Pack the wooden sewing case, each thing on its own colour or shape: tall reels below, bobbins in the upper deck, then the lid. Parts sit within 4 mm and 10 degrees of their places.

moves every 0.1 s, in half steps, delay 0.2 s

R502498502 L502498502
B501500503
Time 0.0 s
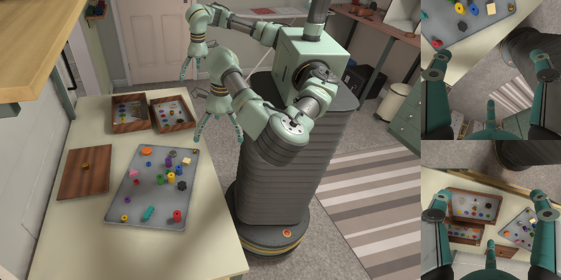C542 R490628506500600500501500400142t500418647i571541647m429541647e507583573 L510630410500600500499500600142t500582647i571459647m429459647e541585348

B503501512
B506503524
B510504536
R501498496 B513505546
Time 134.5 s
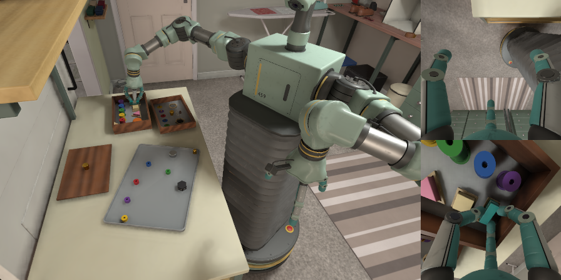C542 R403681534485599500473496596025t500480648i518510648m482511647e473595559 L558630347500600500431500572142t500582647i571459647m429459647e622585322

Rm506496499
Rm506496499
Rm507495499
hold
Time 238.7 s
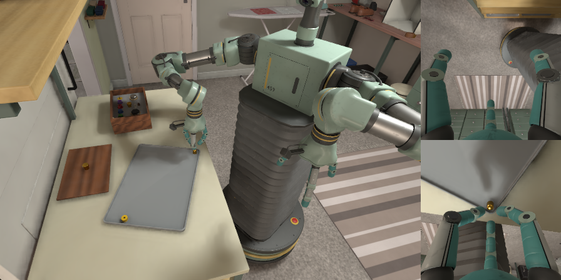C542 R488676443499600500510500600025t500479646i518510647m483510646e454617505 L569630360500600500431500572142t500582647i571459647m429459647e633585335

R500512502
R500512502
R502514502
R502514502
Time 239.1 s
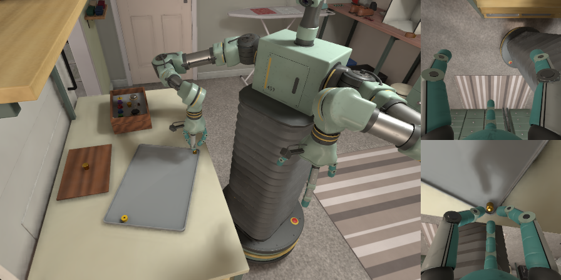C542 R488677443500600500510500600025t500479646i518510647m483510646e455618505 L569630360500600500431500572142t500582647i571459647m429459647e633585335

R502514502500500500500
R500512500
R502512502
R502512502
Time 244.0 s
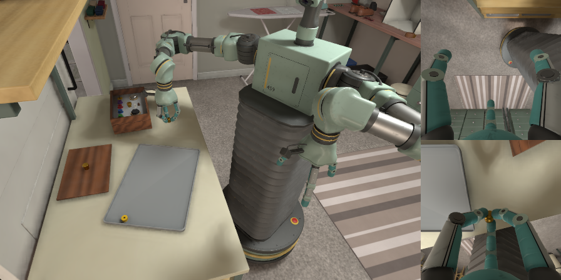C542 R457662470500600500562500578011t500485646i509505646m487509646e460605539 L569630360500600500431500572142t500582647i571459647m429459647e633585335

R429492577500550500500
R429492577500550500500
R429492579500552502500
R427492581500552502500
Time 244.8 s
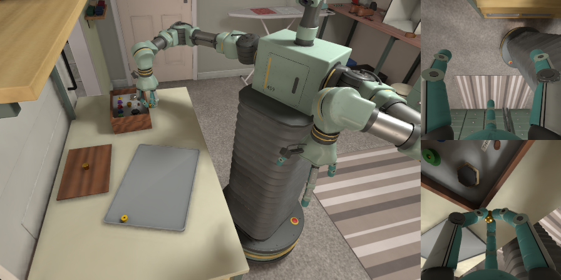C542 R433660495500600500595500532011t500485646i509505646m487509646e469600556 L569630360500600500431500572142t500582647i571459647m429459647e633585335

R417510592502538502500
R436520574502528502500
R455528552502518502500
R476528529
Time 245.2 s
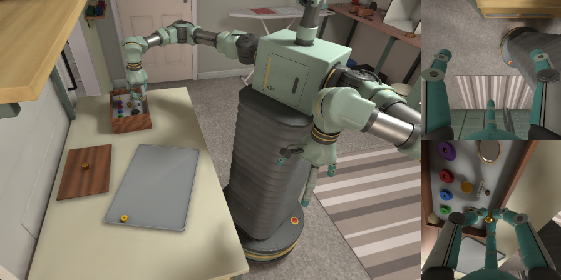C542 R419661510500600500600500508011t500485646i509505646m487509646e470599558 L569630360500600500431500572142t500582647i571459647m429459647e633585335

R490524515
R497514506500502500500
hold
hold
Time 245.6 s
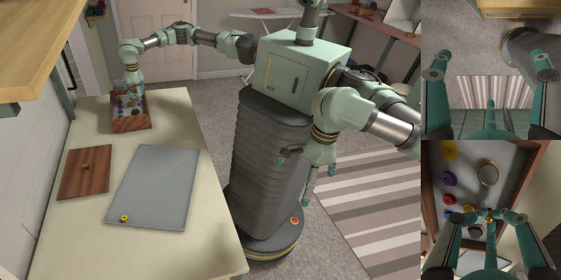C542 R414666515500600500600500503011t500485646i509505646m487509646e470600558 L569630360500600500431500572142t500582647i571459647m429459647e633585335

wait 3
R504496499
R504496497
hold
hold
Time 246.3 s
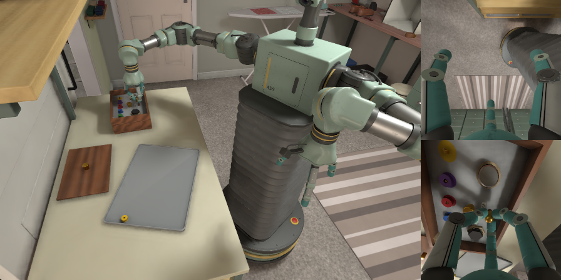C542 R414666515500600500600500502011t500485646i509505646m487509646e470601558 L569630360500600500431500572142t500582647i571459647m429459647e633585335

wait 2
R504498499
R506500497t501508496i493497497
R508504497
R506508497
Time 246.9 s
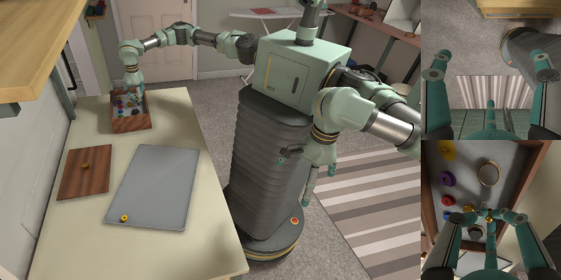C542 R414666515500600500600500502011t500485646i509505646m487509646e470601558 L569630360500600500431500572142t500582647i571459647m429459647e633585335

R506510499
R504510499
R504510499
R502510500
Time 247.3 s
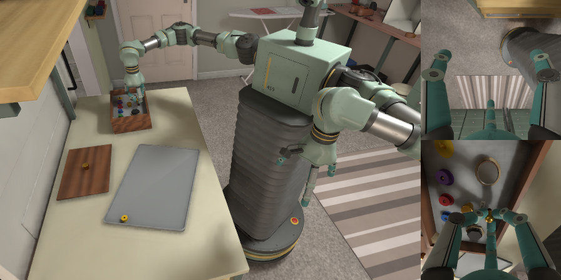C542 R415668515500600500600500502012t500486646i509505646m487509646e470601558 L569630360500600500431500572142t500582647i571459647m429459647e633585335

R502510500
R502510500
hold
R504502501
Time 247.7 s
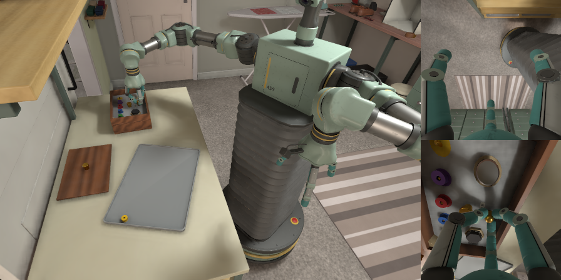C542 R415670514500600500600500502012t500486646i509505646m487509646e470601558 L569630360500600500431500572142t500582647i571459647m429459647e633585335

R504500501
hold
hold
hold
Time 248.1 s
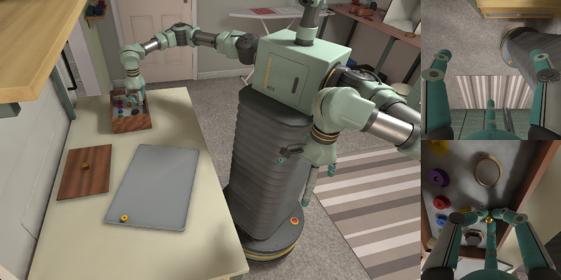C542 R415671514500600500600500502012t500486646i509505646m487509646e470602558 L569630360500600500431500572142t500582647i571459647m429459647e633585335

Rt501506497i494498497m508494495
Rt500502499i498499499m503498498
Rt500499500i501500500m499500500
Rt500498500i502501500m498501500
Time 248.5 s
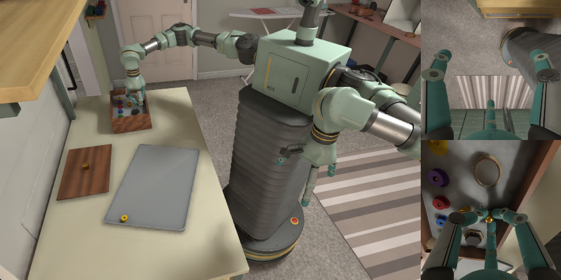C542 R415671514500600500600500502012t500485646i509505646m486509646e470602558 L569630360500600500431500572142t500582647i571459647m429459647e633585335

Rt500497500i503502500m497501500
Rt500496500i504502500m497502500
Rt500498500i505503500m498501500
Rt500499500i505503500m499500500
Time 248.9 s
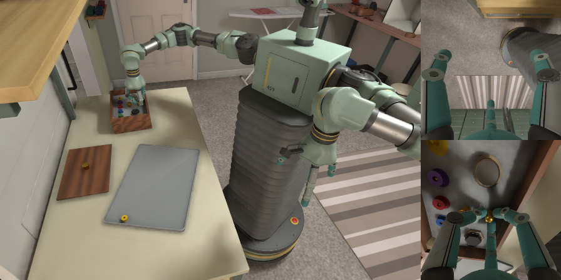C542 R415671514500600500600500502018t500482646i511507646m484510646e470602558 L569630360500600500431500572142t500582647i571459647m429459647e633585335

Ri505503500m500499500
R504494501i505503501
R504490501i504503501
R504486501
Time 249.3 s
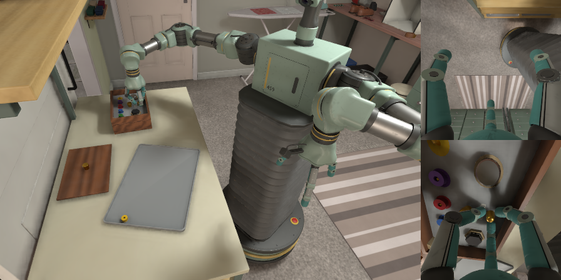C542 R415671514500600500600500502023t500481646i515508646m482511646e470602558 L569630360500600500431500572142t500582647i571459647m429459647e633585335

R504480501i503504501
R504470501
R502458500
R502442500i500500501
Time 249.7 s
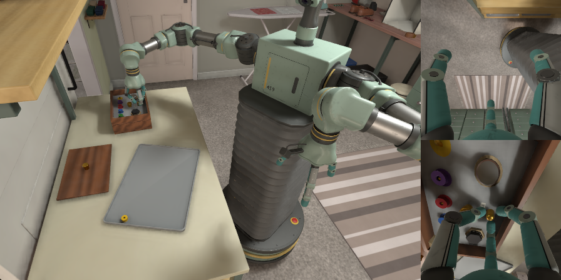C542 R415670514500600500600500502025t500481646i518510646m483510646e470601558 L569630360500600500431500572142t500582647i571459647m429459647e633585335

R502434500i499499500
R502442498t500499500i498498500
R504458501
R504476501
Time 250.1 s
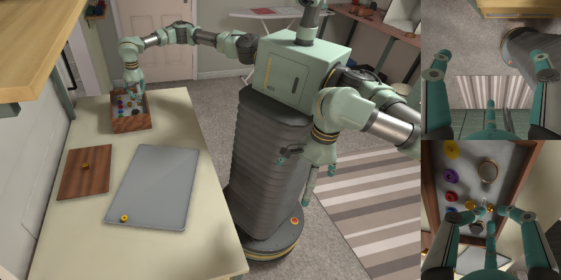C542 R415661515500600500600500502025t500481646i519511647m483510646e470600558 L569630360500600500431500572142t500582647i571459647m429459647e633585335

hold
hold
hold
hold
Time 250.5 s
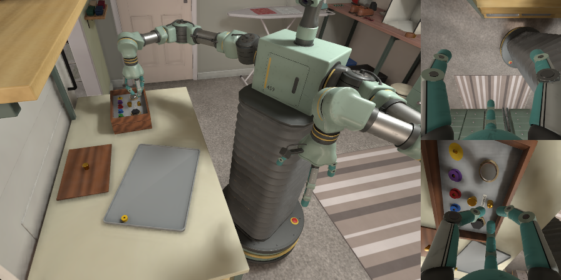C542 R415658515500600500600500502025t500480646i517510647m483510646e470599558 L569630360500600500431500572142t500582647i571459647m429459647e633585335

B501500504
B503499514
B506497528
B509496542
B511496554
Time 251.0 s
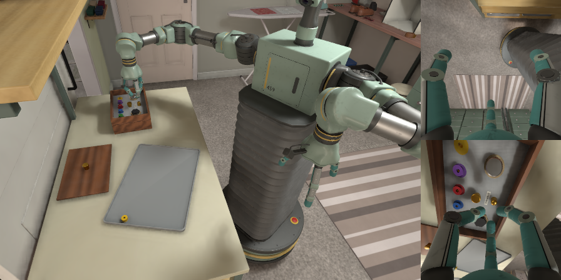C542 R413657510500600500600500505025t500480646i517510647m483510646e468599556 L571630359500600500429500571142t500582647i571459647m429459647e635585336

B513495563
B514495569
B515495573
B515495573
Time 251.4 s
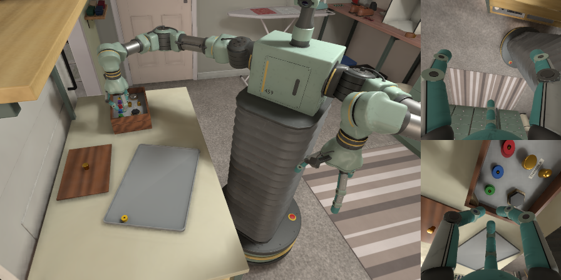C542 R404658477500600500598500522025t500480646i517510647m483510646e452599535 L585630355500600500418500557142t500582647i571459647m429459647e651585343

B514494569
B513495561
B511496552
B508497540
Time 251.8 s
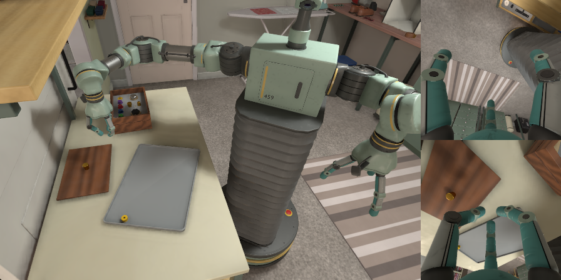C542 R401658435500600500591500542025t500480646i517510647m483510646e436599501 L604630354500600500408500539142t500582647i571459647m429459647e671585356

B505498526
B502499511
hold
hold
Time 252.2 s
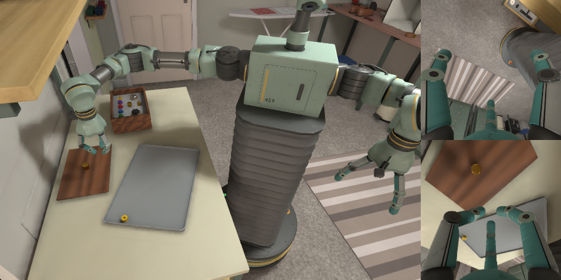C542 R403658414500600501586500551025t500480646i517510647m483510646e429599480 L613630355500600500404500529142t500582647i571459647m429459647e681585366

hold
hold
hold
hold
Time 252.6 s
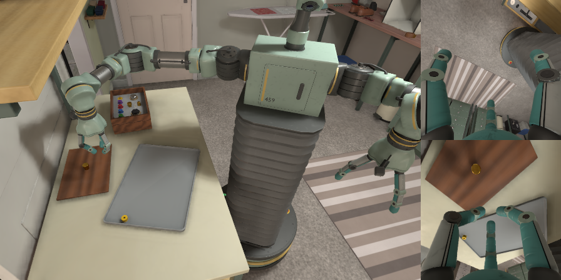C542 R403658414500600500586500551025t500480646i517510647m483510646e429599480 L613630356500600500404500529142t500582647i571459647m429459647e681585366

hold
hold
R504486501
R507478495t500498500i502501500m498501500
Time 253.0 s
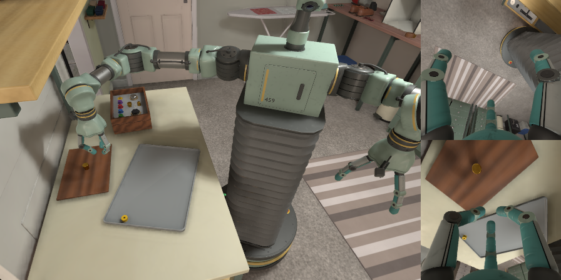C542 R403658414500600500586500551025t500480646i517510647m483510646e429599480 L613630356500600500404500529142t500582647i571459647m429459647e681585366

R515478478
R528488457500498500500
R544504427500494500500
R557516403500492500500
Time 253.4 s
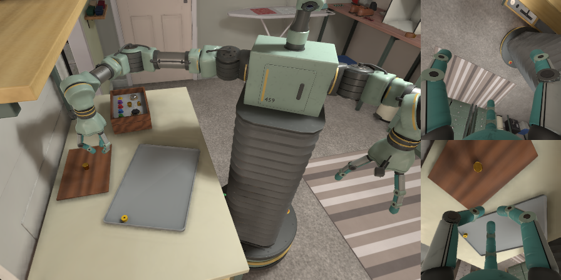C542 R404655412500600500586500551028t500478647i519511647m481511646e429599479 L613630356500600500404500529142t500582647i571459647m429459647e681585366

R568528386500488500500
R573534379500488500500
R575540377500486502500
R575540375498486502500
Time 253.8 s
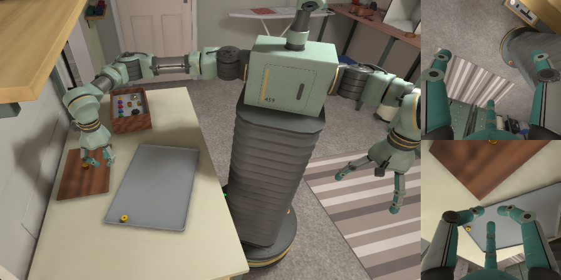C542 R412659397500600501583499555029t500478647i519511647m481511647e429602468 L613630356500600500404500529142t500582647i571459647m429459647e681585366

R575542377498486502500
R575544381498488500500
R564544396500490500500
R552540416500492500500
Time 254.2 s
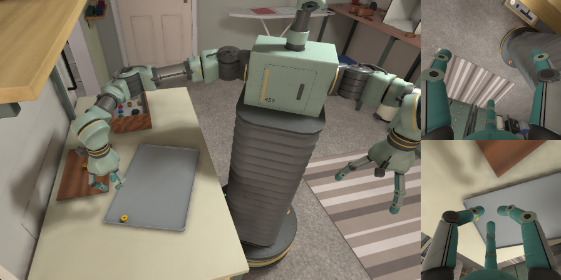C542 R424666377500600500579500562029t500478647i519511647m481511647e431608450 L613630356500600500404500529142t500582647i571459647m429459647e681585366

R535534446
R520524472
R510514489
hold
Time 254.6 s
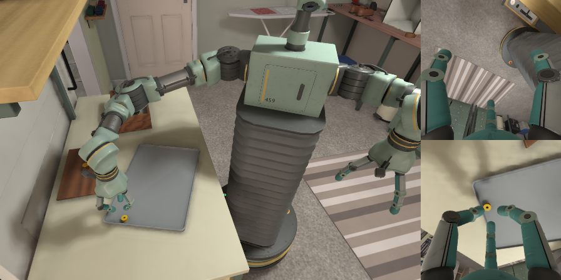C542 R432672364500600501576499565029t500478647i519511647m481511647e436612435 L613630355500600500404500529142t500582647i571459647m429459647e681585366

hold
hold
hold
hold
hold
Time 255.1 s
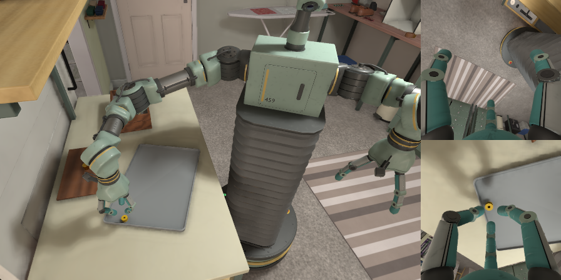C542 R432674363500600500576500565029t500478647i519511647m481511647e437614433 L613630356500600500404500529142t500582647i571459647m429459647e681585366

R499498504
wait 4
R502502500
R504506499
R504510499
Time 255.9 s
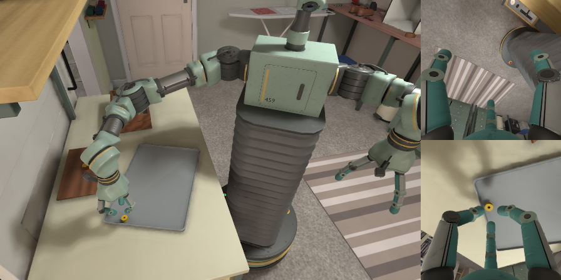C542 R432674363500600500576500565029t500478647i519511647m481511647e437614434 L613630356500600500404500529142t500582647i571459647m429459647e681585366

R504510499
R504510499
R504510499
R502512500
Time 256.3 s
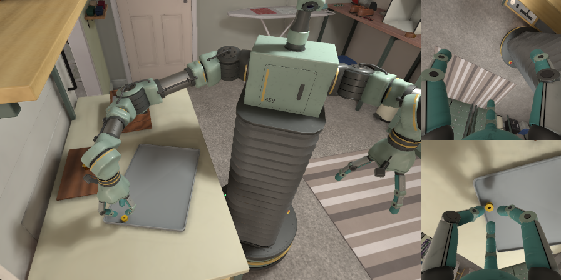C542 R432676362500600500576500565029t500478647i519511647m481511647e437615433 L613630356500600500404500529142t500582647i571459647m429459647e681585366

R502512500
R502512502
R502512502
R502512502
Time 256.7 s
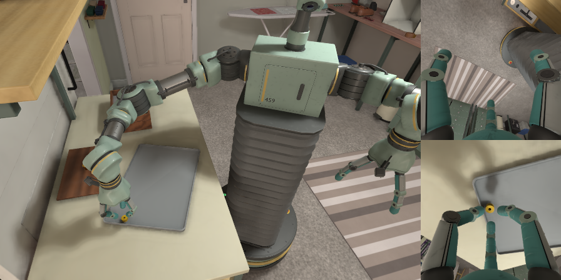C542 R433678362500600500576500565029t500478647i519511647m481511647e438616433 L613630356500600500404500529142t500582647i571459647m429459647e681585366

R502512502
R502512502
R502512502
R502512502
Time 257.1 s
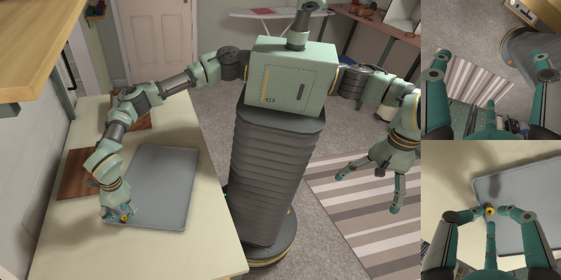C542 R433680362500600500576500565029t500478647i519511647m481511647e438617432 L613630356500600500404500529142t500582647i571459647m429459647e681585366

R503510504
R507506507
R511500510
R513498512
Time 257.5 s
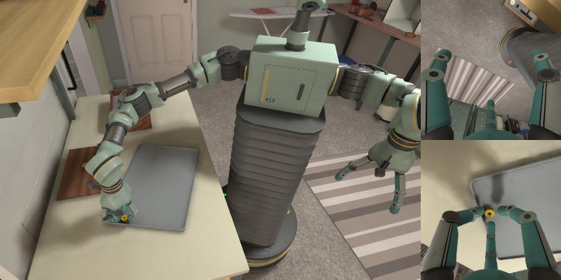C542 R433683362500600500576500565029t500478647i519511647m481511647e439618433 L613630356500600500404500529142t500582647i571459647m429459647e681585366

R513496512
R513498512
R513498512
R511502510500498500500
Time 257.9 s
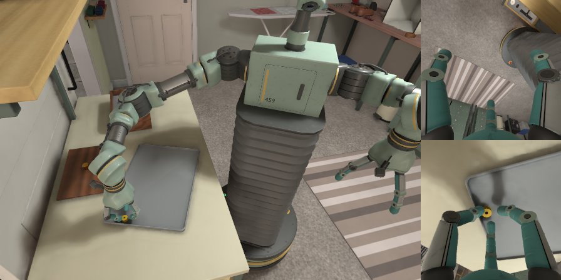C542 R434683363500600500576500565029t500478647i519511647m481511647e438619434 L613630356500600500404500529142t500582647i571459647m429459647e681585366

R507506509
R505510505
R503512504
hold
